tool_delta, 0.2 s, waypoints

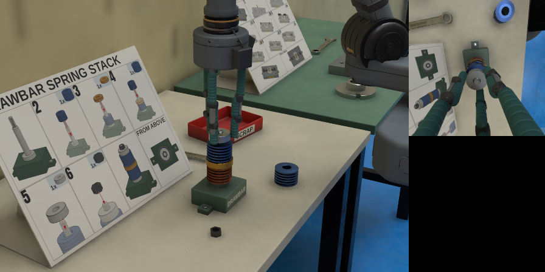R 29 479 1081, 0 100 0, 99 0 11, 41. Camera 631, 0 41 91, 100 0 0

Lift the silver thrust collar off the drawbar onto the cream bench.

R499499472500500500461
